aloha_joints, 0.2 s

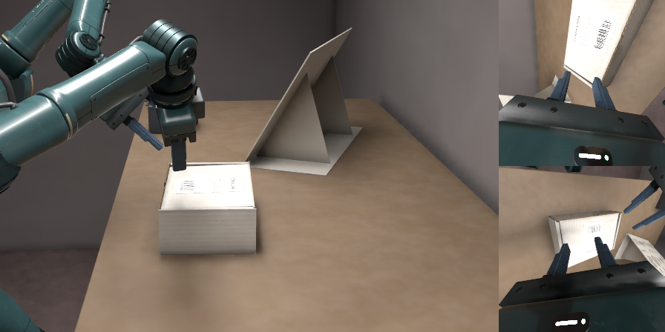R joints 105 55 -83 99 -56 84 -143, 446 -170 175, -1 53 -85, -20 83 52, 47. L joints 136 14 -111 124 -101 72 21, 421 12 152, 71 -1 -70, -70 0 -71, 42. Torso joints 273. Base. Camera 502 -1249 500, 5 95 -31, 100 -6 0
[2.381, 0.245, -1.937, 2.159, -1.765, 1.254, 0.367, 0.38, 1.824, 0.963, -1.450, 1.730, -0.986, 1.460, -2.504, 0.43, 0.273, 0.000, 0.000, 0.000]

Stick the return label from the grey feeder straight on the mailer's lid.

[2.385, 0.366, -1.970, 2.133, -1.772, 1.225, 0.223, 0.64, 1.823, 0.957, -1.451, 1.722, -0.983, 1.474, -2.510, 0.64, 0.273, 0.000, 0.000, 0.000]
